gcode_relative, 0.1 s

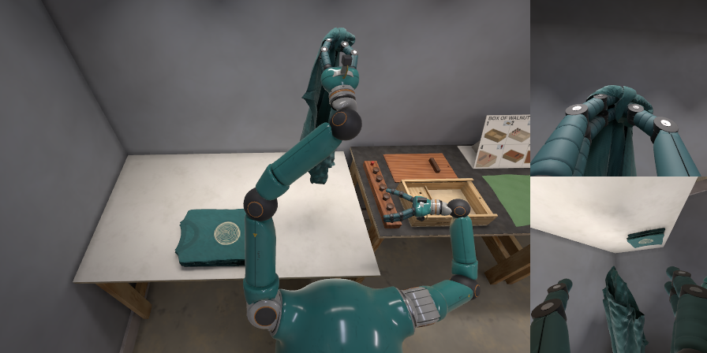R 456 -285 284, 34 88 -34, -93 36 1, 126, tips 0 -75 146, 12 74 147, -12 74 147. L 536 35 897, 93 -1 38, -2 -100 1, 0, tips 0 9 145, 12 -6 148, -12 -4 147. Base. Camera -168 229 1201, 65 -1 -76, -2 -100 -1

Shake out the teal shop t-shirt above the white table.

T1 G91 G1 X0.2 Y1.0 Z0.2 A0.7 B-0.3 C0.4 S126.1
T2 G91 G1 X-0.4 Y0.7 Z7.4 A-0.2 B-0.8 C0.1 S0.4
